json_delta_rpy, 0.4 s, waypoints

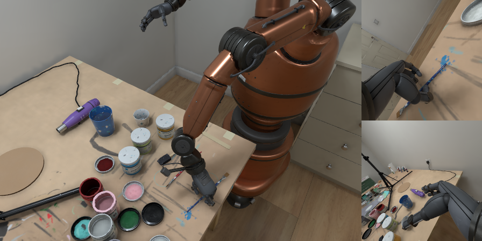R 526 -119 312, 30 89 -35, 91 -38 -18, 81, tips 13 -10 103, 18 89 104, 3 90 105, -11 90 102. L 463 478 12, 1 0 -100, 52 -85 1, 17, tips 14 -19 90, 14 -59 91, 5 -37 62, -9 -34 55. Camera 599 828 784, -13 -67 -74, -98 19 0

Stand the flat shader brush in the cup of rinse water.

{"right": {"position": {"x": -0.1, "y": 0.1, "z": 0.0}}, "left": {"position": {"x": 0.1, "y": 0.3, "z": -10.1}, "grip": 0.21, "thumb": {"thumb_x": -0.2, "thumb_y": -0.4, "thumb_z": -0.5}, "index": {"index_x": 0.0, "index_y": -0.1, "index_z": 0.1}, "middle": {"middle_x": 0.0, "middle_y": -0.2, "middle_z": 0.6}, "ring": {"ring_x": -0.2, "ring_y": 0.0, "ring_z": 0.6}}}
